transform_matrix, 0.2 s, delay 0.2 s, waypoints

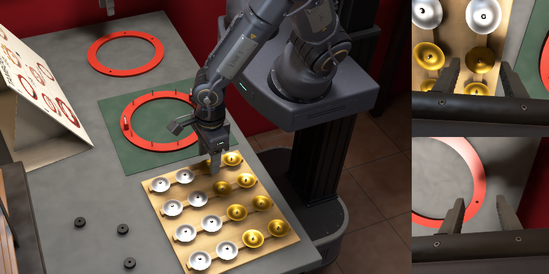R 430 -402 911, 0 0 -100, 21 -98 0, 44. L 354 252 849, 0 0 -100, 5 -100 0, 56. Camera 681 1041 1766, -27 -66 -70, -93 37 0
right matrix: 0.977 0.213 0.003 0.430 0.213 -0.977 -0.002 -0.402 0.002 0.003 -1.000 0.911; gripper: 0.044
left matrix: 0.999 0.050 0.004 0.354 0.050 -0.999 0.001 0.252 0.004 0.000 -1.000 0.849; gripper: 0.056

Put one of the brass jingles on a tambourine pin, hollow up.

right matrix: 0.977 0.213 0.002 0.431 0.213 -0.977 -0.002 -0.402 0.002 0.002 -1.000 0.910
left matrix: 0.999 0.051 0.004 0.355 0.051 -0.999 0.000 0.253 0.004 0.000 -1.000 0.834
